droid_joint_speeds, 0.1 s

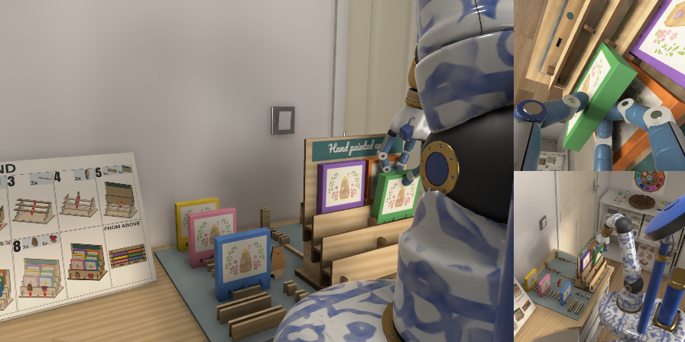R joints 17 18 -35 113 31 46 -71, 399 -294 226, 26 0 -96, 96 0 26, 13, tips 0 -21 146, 6 10 142, -6 10 142. Torso joints 585. Base. Camera -114 326 382, 86 -47 -19, -48 -88 -1

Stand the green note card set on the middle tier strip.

[-0.10, 0.06, -0.01, 0.00, -0.08, -0.10, 0.12, 1.00, 0.000, 0.000, 0.000, 0.000, 0.000, 0.000, 0.000, 0.000, 0.000, 0.000, 0.000, 0.000, 0.00]
